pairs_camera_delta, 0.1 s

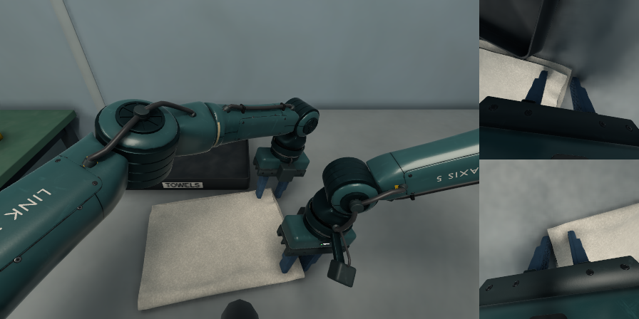R 104 198 443, -21 78 59, -96 -5 -28, 31. L 72 81 581, -20 78 59, 96 4 28, 40. Base. Head 0 40. Camera 1254, 0 -77 -64

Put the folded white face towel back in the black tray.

R: position x=-4 y=+2 z=+1 rotation rx=-0.5 ry=-1.7 rz=+1.2 grip=-2 | L: position x=-5 y=+3 z=+1 rotation rx=-0.5 ry=-1.3 rz=+1.6 grip=-1 | base forward=+0 left=+0 turn_left=+0.0
